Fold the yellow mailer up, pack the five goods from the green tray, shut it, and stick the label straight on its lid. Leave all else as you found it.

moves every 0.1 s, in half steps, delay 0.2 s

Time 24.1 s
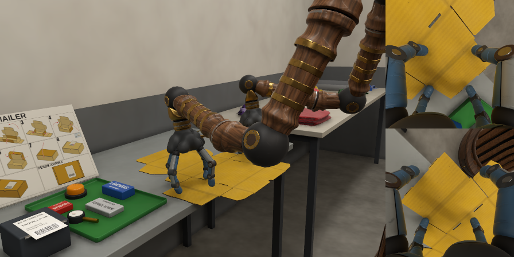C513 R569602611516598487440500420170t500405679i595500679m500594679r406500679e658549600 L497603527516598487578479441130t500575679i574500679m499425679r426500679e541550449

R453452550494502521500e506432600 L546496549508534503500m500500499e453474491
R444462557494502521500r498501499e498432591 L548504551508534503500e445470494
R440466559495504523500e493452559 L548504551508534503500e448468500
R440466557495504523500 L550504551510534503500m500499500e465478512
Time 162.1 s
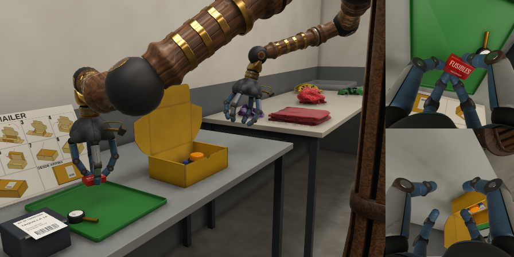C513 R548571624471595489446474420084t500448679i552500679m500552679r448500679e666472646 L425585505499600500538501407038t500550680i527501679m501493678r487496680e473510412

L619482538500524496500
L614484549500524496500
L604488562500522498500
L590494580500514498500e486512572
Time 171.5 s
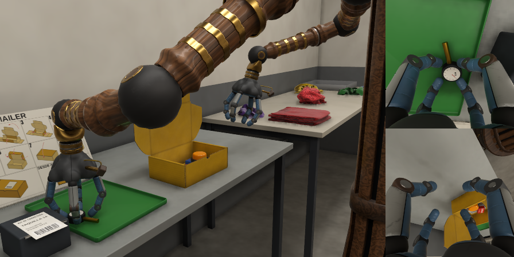C513 R548571623471595489446474420084t500448679i552500679m500552679r448500679e666472646 L415605478500600500525500403051t500535679i535500679m500464679r465500679e481513399

Li495500500m500505500
Li495500500m500505500
Li498500500m500501500
Lt500493497i492500496m500508496r510501496
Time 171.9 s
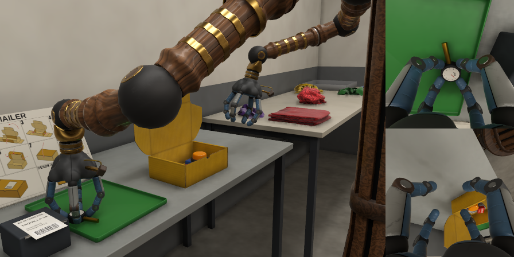C513 R548571623471595489446474420084t500448679i552500679m500552679r448500679e666472646 L415605478500600500525500403044t500534679i529500679m500470679r465499679e481513399

Lt500487495i484500492m500516492r518501493
Lt500484493i478499488m500522488r523500489
hold
hold
L506448503i480500489m500520490e489476489
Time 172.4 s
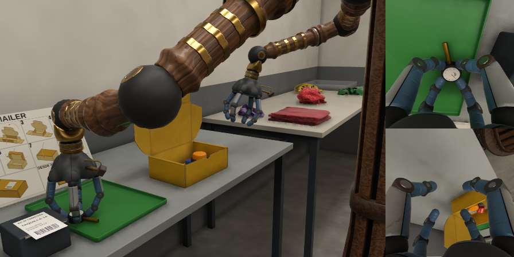C513 R548571623471595489446474420084t500448679i552500679m500552679r448500679e666472646 L415605478500600500525500403039t500532678i526500678m500472678r467500679e481514399

L516402512e483462478
L542410535500504500500e487476489
L574446562500508498500e491496509
L589466576500508498500e493508523
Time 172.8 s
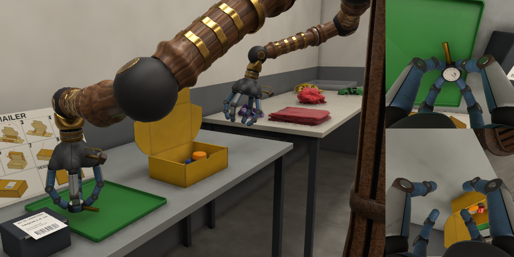C513 R548570623471595489446474420084t500448679i552500679m500552679r448500679e666472646 L417594479499600500525500403039t500531678i526500678m500473678r467499678e479509397

L594476580500508498500e494514531
L594480578500508498500e492516537
L592478578500508498500e489514544
L592478578500506498500e488516550
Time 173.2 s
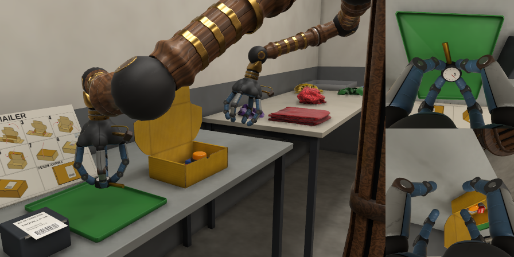C513 R548571624471595489446474420084t500448679i552500679m500552679r448500679e666472646 L435585495499600500519500402039t500531678i526500678m500473678r467499678e478510400

L590482580500506498500e486516556
L584488585500508500500e484516568
L577492592502506500500e485516580
L574496596502504498500e488518590
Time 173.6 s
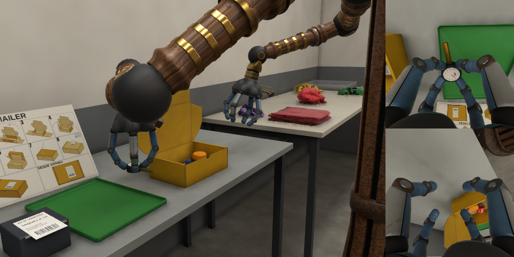C513 R548571623471595489446474420084t500448679i552500679m500552679r448500679e666472646 L455580512500600500514500401039t500531678i526500678m500473678r467499678e476514411

L570498599e491516598
L570500599e493514599
L570500597e500512601
L570504597e506510602
